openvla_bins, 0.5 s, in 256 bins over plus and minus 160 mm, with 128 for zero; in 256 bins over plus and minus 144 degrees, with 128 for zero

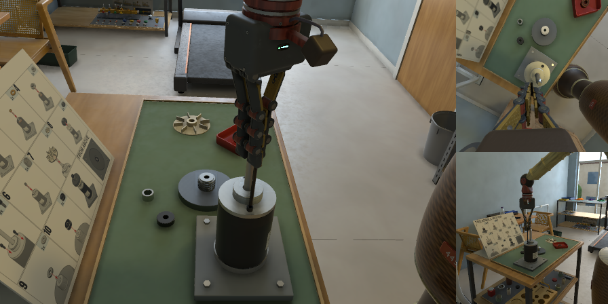R 36 -6 540, -6 82 57, 80 -30 52, 4. Base. Camera 568, 6 -82 -57

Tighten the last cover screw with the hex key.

125 131 122 132 83 96 0 128 128 128
